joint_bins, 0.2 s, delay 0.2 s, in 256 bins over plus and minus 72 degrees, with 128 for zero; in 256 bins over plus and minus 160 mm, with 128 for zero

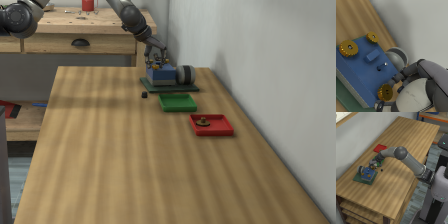R joints 154 29 -93 111 91 -35 -90, 108 -618 91, 0 0 -100, 32 -95 0, 17, tips 13 18 104, 13 60 105, 5 36 61, -8 34 55. Torso joints 714. Base. Camera -1633 -618 549, 94 -3 -34, -1 -100 4

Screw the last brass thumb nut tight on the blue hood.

127 140 124 108 116 100 106 55 128 128 128 128 128 128 128 128 128 128 128 128 128 128 128 128
